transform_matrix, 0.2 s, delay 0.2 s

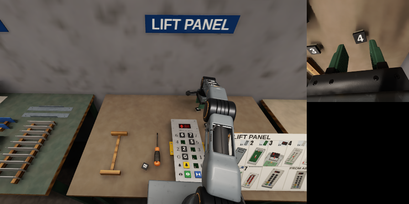R 676 -128 74, 0 0 -100, 99 11 0, 46. Base. Camera 21 170 758, 70 3 -72, 4 -100 0
matrix: -0.111 0.994 0.001 0.676 0.994 0.111 0.002 -0.128 0.002 0.001 -1.000 0.074; gripper: 0.046
base: 0.000 0.000 0.000

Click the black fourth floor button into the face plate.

matrix: -0.132 0.991 0.007 0.680 0.991 0.132 -0.004 -0.130 -0.005 0.006 -1.000 0.074
